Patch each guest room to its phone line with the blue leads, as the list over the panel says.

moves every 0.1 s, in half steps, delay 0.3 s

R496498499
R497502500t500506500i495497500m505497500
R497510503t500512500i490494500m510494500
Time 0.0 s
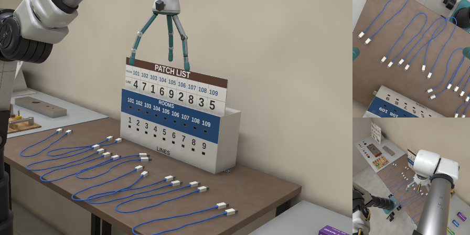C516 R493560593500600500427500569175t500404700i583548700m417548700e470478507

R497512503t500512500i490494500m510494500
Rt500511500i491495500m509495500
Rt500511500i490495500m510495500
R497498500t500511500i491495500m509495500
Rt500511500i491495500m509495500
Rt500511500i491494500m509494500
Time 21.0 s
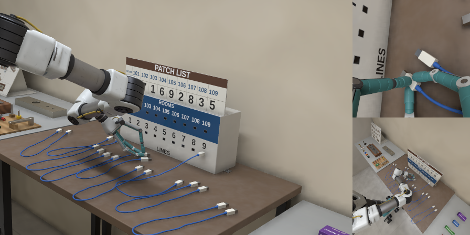C516 R477662667569571514431571485006t500496695i511502698m489503698e466583579

R498492499m532487485
R498484499501496498500i468488485m532488485
R500470497501490498500
R502454494503478497500
R511438486503470497500
R523426475503462497500
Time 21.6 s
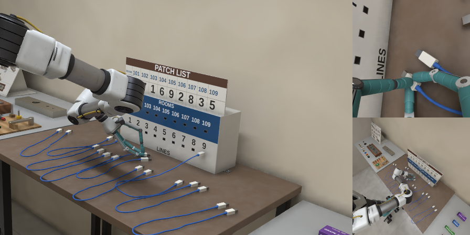C516 R477661667569571514431571485004t500497695i511502698m489503698e467583579

R539428462503460497500i467489484m533489484e574434408
R555436452502458494500
R568456447502458494500
R577476449502458494500
R576494464503460497500t500509497i467489484m534490484
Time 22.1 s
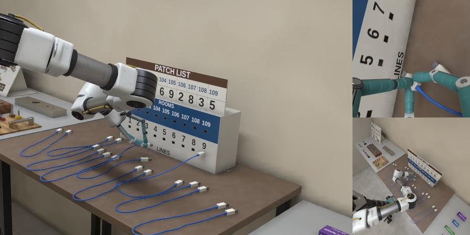C516 R480650665566569530437572473004t500497694i511502698m489503698e477575568

R565508486503462497500
R549516503503468497500i466490484
R532518511501474496500
R515512510500482497500
R506506505
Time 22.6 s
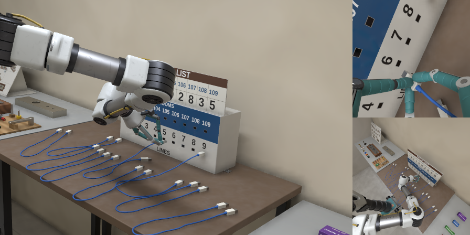C516 R495645657557566549449575458004t500497695i511502698m489503698e488565545

hold
R499498502t500508497i465490483m534491484
hold
hold
Rt500507498i466491484
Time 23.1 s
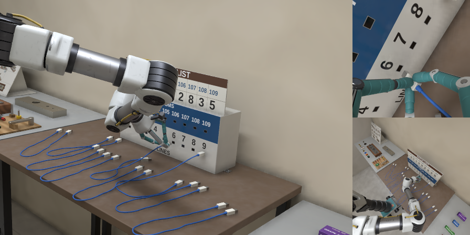C516 R499648659552565555456576452004t500497695i511503698m489503698e489565540

Rm534491484
R496496502t500506498i465491483
hold
Rt500506498m534492484
Ri465492483
hold
Rt500505499i465492484
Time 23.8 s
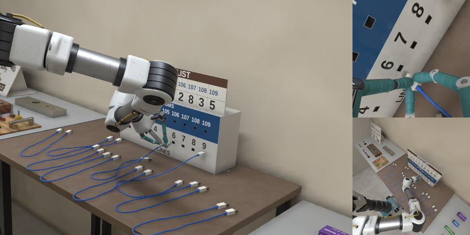C516 R499648660552565556456576452004t500497695i511503698m489504698e489565541

hold
R499498502503500500500m535492484
R503498505506504499500
R507498508507504498500
R508498512507504498500i465493483
